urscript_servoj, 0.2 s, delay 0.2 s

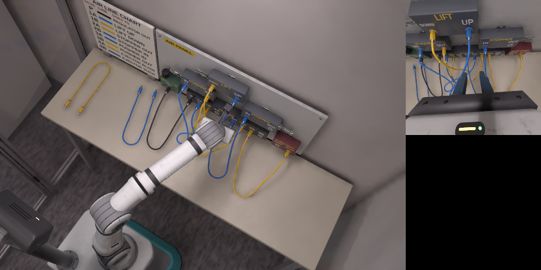R joints 21 5 79 15 67 -28, 587 -143 1172, 54 5 -84, 8 -100 0, 28. Torso joints 313. Base. Camera 12 -357 2536, 35 17 -92, 53 -85 4
servoj([0.3616, 0.0819, 1.3776, 0.2611, 1.1641, -0.4822])
rq_move(189)
set_torso([0.313])
set_base([0.000, 0.000, 0.0000])

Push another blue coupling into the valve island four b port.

servoj([0.1086, -0.0068, 1.4755, 0.1352, 1.1093, -0.2425])
set_base([0.000, 0.000, -0.0001])
